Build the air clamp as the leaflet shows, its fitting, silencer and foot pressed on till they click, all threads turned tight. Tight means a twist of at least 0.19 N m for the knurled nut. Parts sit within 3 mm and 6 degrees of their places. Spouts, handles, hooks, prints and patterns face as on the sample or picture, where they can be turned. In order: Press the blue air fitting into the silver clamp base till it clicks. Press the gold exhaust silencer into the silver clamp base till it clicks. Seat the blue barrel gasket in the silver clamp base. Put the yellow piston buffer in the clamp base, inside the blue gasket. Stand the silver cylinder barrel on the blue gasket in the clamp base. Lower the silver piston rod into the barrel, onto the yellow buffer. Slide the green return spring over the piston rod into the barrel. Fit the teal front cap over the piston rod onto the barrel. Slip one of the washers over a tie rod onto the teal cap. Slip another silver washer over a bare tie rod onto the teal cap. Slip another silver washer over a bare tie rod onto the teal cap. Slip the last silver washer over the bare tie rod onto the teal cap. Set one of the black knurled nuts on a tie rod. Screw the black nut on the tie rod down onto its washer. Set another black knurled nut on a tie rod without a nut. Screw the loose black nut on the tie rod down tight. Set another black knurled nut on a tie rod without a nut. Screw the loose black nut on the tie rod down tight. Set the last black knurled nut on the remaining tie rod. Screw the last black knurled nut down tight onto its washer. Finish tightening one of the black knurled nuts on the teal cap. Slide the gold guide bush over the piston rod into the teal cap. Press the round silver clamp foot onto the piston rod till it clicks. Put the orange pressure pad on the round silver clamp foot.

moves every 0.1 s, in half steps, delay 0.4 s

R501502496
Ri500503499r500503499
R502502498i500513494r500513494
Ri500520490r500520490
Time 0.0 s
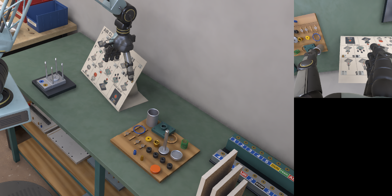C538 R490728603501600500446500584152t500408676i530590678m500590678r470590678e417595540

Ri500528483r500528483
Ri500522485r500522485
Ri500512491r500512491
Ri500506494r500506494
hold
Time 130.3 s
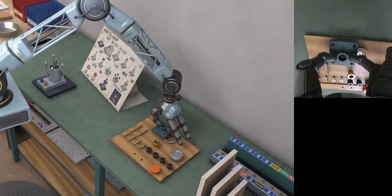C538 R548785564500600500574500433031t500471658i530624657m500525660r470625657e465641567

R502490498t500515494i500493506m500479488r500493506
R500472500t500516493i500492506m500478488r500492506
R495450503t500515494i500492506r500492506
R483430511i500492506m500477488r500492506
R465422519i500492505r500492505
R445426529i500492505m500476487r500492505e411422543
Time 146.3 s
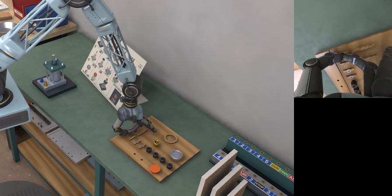C538 R505789554500600500592500540000t500488658i530623658m500508660r470624657e452620550

Rt500498500
R502502498
hold
hold
hold
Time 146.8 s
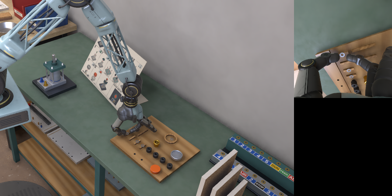C538 R505789554500600500592501540018t500478657i530623658m500520660r470624657e452620550

R500506498
R501510496
R501512496
R500510498
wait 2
Rt500501501m500500501
hold
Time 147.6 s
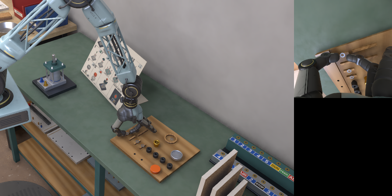C538 R504789554500600500592501540017t500478657i530623658m500519659r470624657e453620550

hold
R502508498t500503500m500497500
R504508499t500505500m500495500
hold
Rm500496500
Rt500503501m500496501
Rt500499500i500501499m500499500
Rt500502498i500499501m500495497r500496504
R500504498t500504496i500495505m500491494r500493506
R500494498t500505497i500491507m500490495r500493506
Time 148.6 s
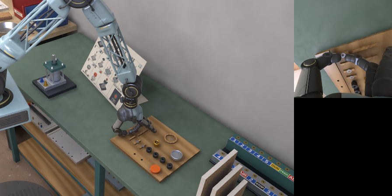C538 R505790554499600500592501540008t500483657i530623658m500515660r470624657e453621550

R498476502t500507497i500491507m500489495r500492506
R492454509i500492506r500492506
R479440522i500492505r500492506
R461436541i500492505m500489494r500492505
R444440556i500492505r500492505
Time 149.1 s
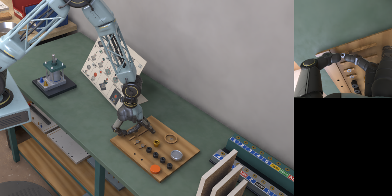C538 R505788554499600500592501540007t500483657i530617664m500514659r470618663e452620550

R434446564i500492505r500493504
R431454567i500493504r500492504
R429458569
R426460572r500494503
R425460574i500498501r500494503
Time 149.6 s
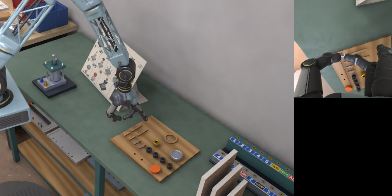C538 R495773563500600500592500540007t500483658i530605672m500514660r470606671e438609553

R423460576
R423462576
R423462576
R423462576
R425460576
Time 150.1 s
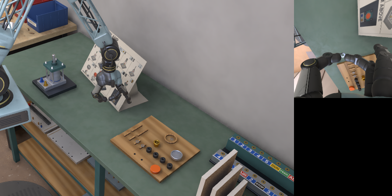C538 R476761582500600500592500539007t500483658i530599675m500514660r470597676e418599559

R423460576
R423462574
R423462576
R425462576
R425462576
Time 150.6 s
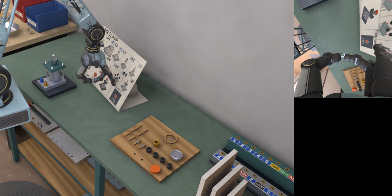C538 R456750602500600500592500539007t500483658i530598675m500513660r470595676e399592560

R425462574
R425460576
R425462576
R425468574e470504537
R425480574e476508548
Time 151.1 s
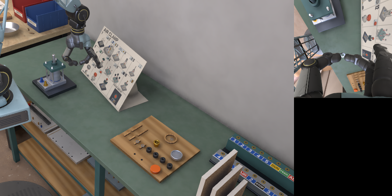C538 R435740622500600499592500539007t500483658i530598675m500513660r470595676e386588557

R425492574
R433512570
R441536559
R454556546
R467572532
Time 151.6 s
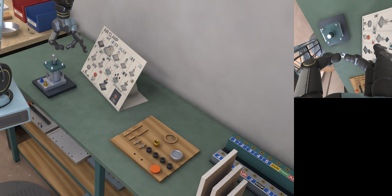C538 R415732642500600500592500540007t500483658i530598675m500513660r470595676e378587558

R482578519
R492578509
R500566502
R502548498
R503528496
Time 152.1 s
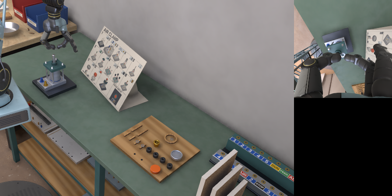C538 R402743655500600499592501540007t500483658i530598675m500513660r470595676e378591571

hold
hold
hold
hold
hold
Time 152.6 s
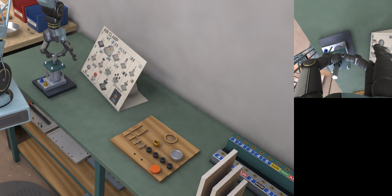C538 R401756656499600500592501540007t500483658i530598675m500513660r470595676e380596581

R504500499
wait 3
R505502497500502500500
R507504495500502498500
R505504495
hold
R503502496
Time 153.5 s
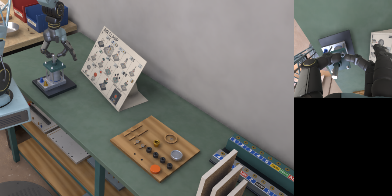C538 R402756656500600500592500540007t500483658i530598675m500513660r470595676e381596581

hold
hold
R502506498
R503510496500500502500
R503512496
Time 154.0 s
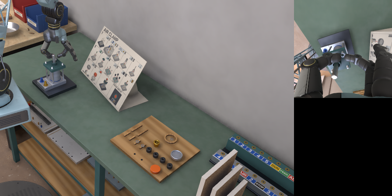C538 R402756655501600500592499539007t500483658i530598675m500513660r470595676e380596581

R503510496
hold
hold
hold
R503510496
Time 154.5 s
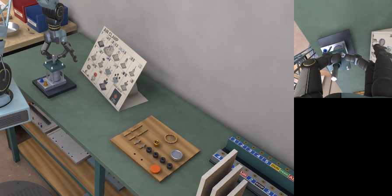C538 R402757655500600500592500539007t500483658i530598675m500513660r470595676e381596582

R503516496
hold
R502506498t500504498m500493497r500501499
R502502498t500502499i500502498m500496499r500505497
Ri500505497r500508496
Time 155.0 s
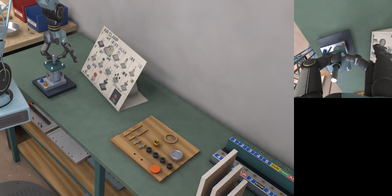C538 R402759655500600500592500539004t500484657i530598675m500512659r470595676e381597583

Ri500504497
Ri500505497m500497498r500506497
R502504498t500499500i500511493m500501500r500512493
Rt500496500i500519487m500506500r500516489
Rt500495501i500519487m500507501r500516489
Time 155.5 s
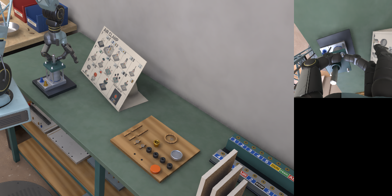C538 R402760655500600500592500539003t500484657i530601673m500511660r470600674e382597584

Rt500494501i500513490m500507501r500514489
Ri500506495m500506501r500508493
Rt500496501
R502500498t500496501i500504496m500504501
R502486498t500496501m500504501
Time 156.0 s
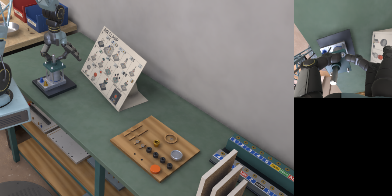C538 R402760655500600500592500539011t500482657i530622660m500516659r470619662e382597584

R505468497t500498501m500502501
R507440493t500501500m500499500
R513420488500498500500i500504496m500498500
R523410478
R536414465
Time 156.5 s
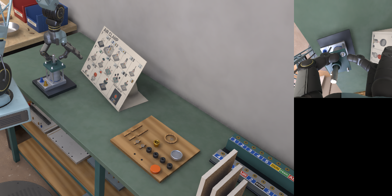C538 R402758655500600500592500539022t500477658i530622659m500522660r470624657e381597583

R556434448500498502500m500499500
R571456435
R581484425498496502500
R582504421498496500500
R584522417498496500500
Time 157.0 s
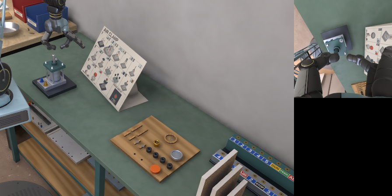C538 R407738650500600500592500540019t500478658i530622659m500520660r470624657e378590567

R584530417
R586536418500496500500
R586538418
R584538417498496500500
R584538419498496500500
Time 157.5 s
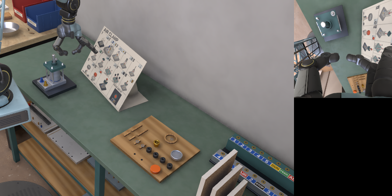C538 R427736631500600500590500543018t500478658i530622659m500519660r470624657e381587557

R584538417
R584540417500496500500
R584538417
R584538419498496498500
R584538419
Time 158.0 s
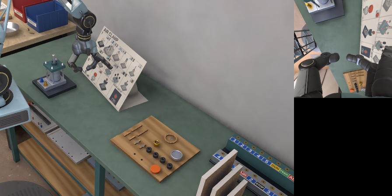C538 R448745610499600500589501546018t500478658i530622659m500519660r470624657e390589557

R582538419500496498500
R584540417e548522516
R584540417500496500500
R584538419
R584538419498496500500
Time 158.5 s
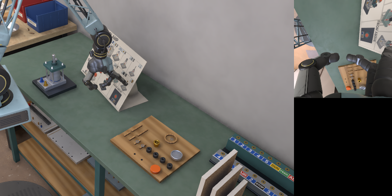C538 R468754590500600500588501548018t500478658i530622659m500519660r470624657e405593559

R582538419
R582540421500496498500
R579538422
R577540424500498498500
R574542429498496500500
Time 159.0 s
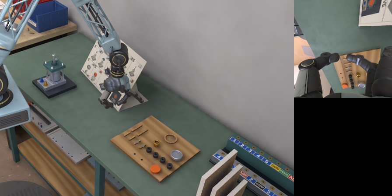C538 R489763569499600500586501551018t500478658i530622659m500519660r470624657e424601556

R569544435
R559544443
R549542453500498498500
R531538470
R518530483
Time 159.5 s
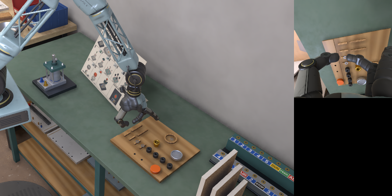C538 R508773550499600500584501554018t500478658i530622659m500519660r470624657e442611548

R505518495
hold
hold
hold
hold
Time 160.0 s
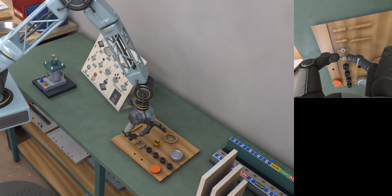C538 R517781542499600500584501555018t500478658i530622659m500519660r470624657e453620543

hold
R502504498
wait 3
R502514500
R502524500
R502534500
R502538498500500498500
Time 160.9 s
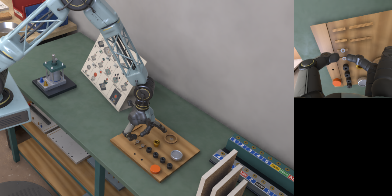C538 R517782542500600500584500555018t500478658i530622659m500519660r470624657e454620543

R500532498
R500524498
hold
hold
R504506501t500501500i500503497m500499500
